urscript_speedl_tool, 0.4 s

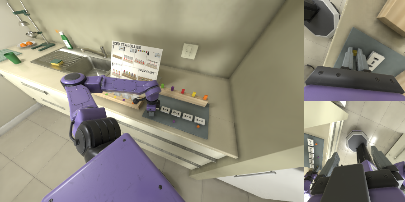R 361 248 -54, 0 100 0, 15 0 -99, 94. L 0 544 356, 0 100 0, 8 0 100, 14. Head 46 50. Camera 567, 0 77 64, 100 0 0

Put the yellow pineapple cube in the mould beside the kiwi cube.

speedl(in_tool([0.000, 0.000, 0.000, 0.00, 0.00, 0.00]), a=5) # right
rq_move(0) # right
speedl(in_tool([0.001, 0.001, -0.025, 0.00, 0.00, 0.00]), a=5) # left
rq_move(229) # left
set_head([0.00, 0.00])
